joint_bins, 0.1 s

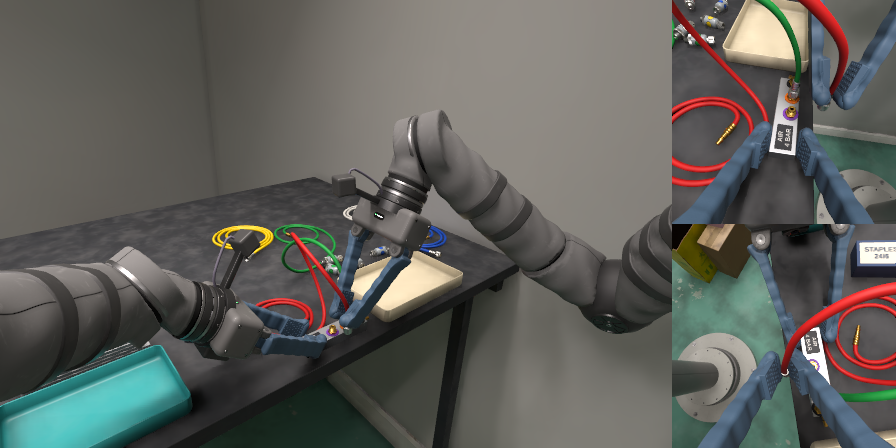R joints 12 30 -1 123 110 -133 13, 449 -226 67, 20 47 -86, 92 -39 0, 6. L joints 79 3 -112 61 -39 53 -106, 499 -201 25, -30 -75 -58, -92 38 -1, 27. Camera 234 183 396, 46 -80 -39, -86 -50 1

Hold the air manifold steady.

129 128 128 127 129 128 127 0 128 128 128 128 128 128 128 35
